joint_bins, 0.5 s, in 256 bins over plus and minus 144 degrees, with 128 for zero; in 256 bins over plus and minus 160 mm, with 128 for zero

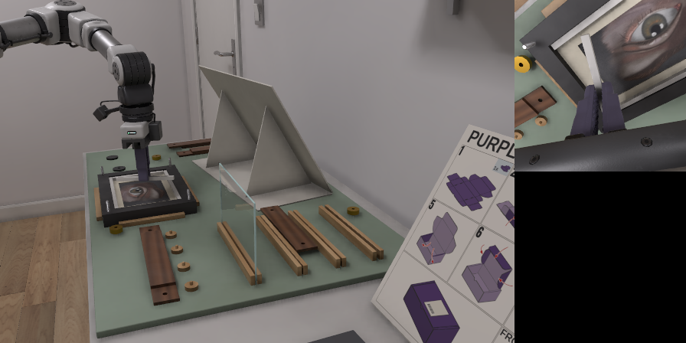R joints -27 98 102 126 91 76 -56, 559 -218 96, 0 0 -100, 67 74 0, 7. Torso joints 685. Base. Camera 61 -1201 456, 60 73 -32, 76 -65 -4

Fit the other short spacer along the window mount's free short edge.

129 125 133 127 133 125 127 0 128 128 128 128
